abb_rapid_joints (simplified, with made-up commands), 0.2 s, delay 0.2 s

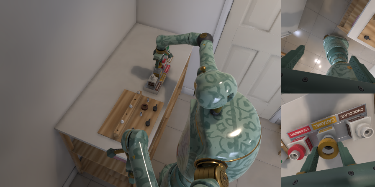R joints 33 98 -51 82 124 -78 -153, 319 -651 154, 1 0 -100, 35 94 1, 45. L joints 143 53 -108 123 160 -112 103, 350 218 408, 0 0 -100, 0 -100 0, 110. Torso joints 347. Base. Camera 300 563 1292, 7 -63 -77, -99 -15 3
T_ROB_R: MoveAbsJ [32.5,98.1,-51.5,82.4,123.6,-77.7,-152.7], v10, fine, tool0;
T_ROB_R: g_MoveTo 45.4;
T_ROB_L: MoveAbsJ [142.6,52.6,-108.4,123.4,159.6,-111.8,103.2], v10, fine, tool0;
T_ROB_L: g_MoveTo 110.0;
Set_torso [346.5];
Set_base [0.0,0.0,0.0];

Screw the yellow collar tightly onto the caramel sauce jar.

T_ROB_R: MoveAbsJ [31.9,96.6,-52.3,81.7,122.3,-75.6,-153.7], v30, fine, tool0;
T_ROB_R: g_MoveTo 34.7;
Set_base [0.0,-0.1,0.0];
